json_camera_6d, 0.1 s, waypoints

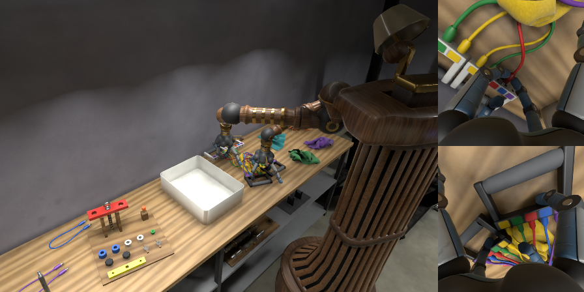R 271 171 1886, -5 84 54, -70 -42 58, 163, tips 0 -148 155, 80 0 179, 0 34 132, -80 0 179. L 32 70 1992, -5 84 54, 71 41 -57, 163, tips 0 148 155, 16 0 178, 0 -34 132, -14 -1 178. Base. Camera 1170, 5 -84 -54
{"right": {"position": [0.271, 0.171, 1.886], "rotation": [-0.714, 0.350, -0.606, -0.699, -0.419, 0.580], "gripper": 0.163, "thumb": [0.000, -0.148, 0.155], "index": [0.080, 0.000, 0.179], "middle": [0.000, 0.034, 0.132], "ring": [-0.080, 0.000, 0.179]}, "left": {"position": [0.032, 0.070, 1.992], "rotation": [0.707, -0.352, 0.614, 0.706, 0.415, -0.574], "gripper": 0.163, "thumb": [0.000, 0.148, 0.155], "index": [0.016, 0.000, 0.178], "middle": [0.000, -0.034, 0.132], "ring": [-0.014, -0.001, 0.178]}, "base": [0.000, 0.000, 0.000]}

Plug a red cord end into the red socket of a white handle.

{"right": {"position": [0.271, 0.171, 1.886], "rotation": [-0.712, 0.350, -0.609, -0.700, -0.418, 0.578], "gripper": 0.163, "thumb": [0.000, -0.148, 0.155], "index": [0.080, 0.000, 0.178], "middle": [0.000, 0.035, 0.132], "ring": [-0.080, 0.000, 0.178]}, "left": {"position": [0.033, 0.063, 1.986], "rotation": [0.700, -0.354, 0.620, 0.712, 0.413, -0.569], "gripper": 0.163, "thumb": [0.000, 0.148, 0.155], "index": [0.009, -0.001, 0.175], "middle": [0.000, -0.034, 0.133], "ring": [-0.006, -0.001, 0.174]}, "base": [0.000, 0.000, 0.000]}
